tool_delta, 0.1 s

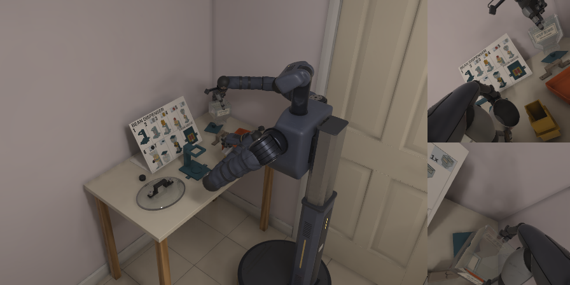R 38 1218 2152, 19 98 8, -40 1 91, 85, tips 15 -3 124, 24 96 125, 6 97 125, -10 42 56, -22 42 51. L 89 1270 1774, -23 94 26, 78 34 -53, 50, tips 14 -12 124, 24 -77 125, 7 -77 125, -10 -43 56, -22 -42 50. Base. Camera 1441, 0 57 82, 100 0 0

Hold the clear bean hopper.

R501500499500500500485t501526501i499487502m500488500r500499501l500500500 L455501504499516490485t501485498i499509499m500506499r500500500l501501500 B500500500
